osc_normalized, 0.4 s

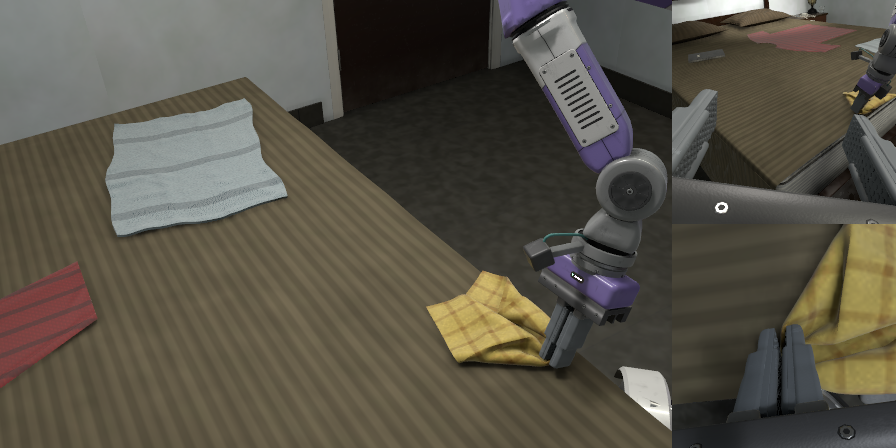R 241 -396 20, 27 -25 -93, -68 -73 0, 7. L 417 67 289, 7 -99 -7, -97 -5 -25, 94. Camera 870 -423 637, -77 -29 -56, -29 95 -9

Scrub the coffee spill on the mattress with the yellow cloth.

[-0.261, -0.252, -0.008, 0.000, 0.000, 0.000, 0.85, 0.000, 0.001, 0.000, 0.000, 0.000, 0.000, -1.00]
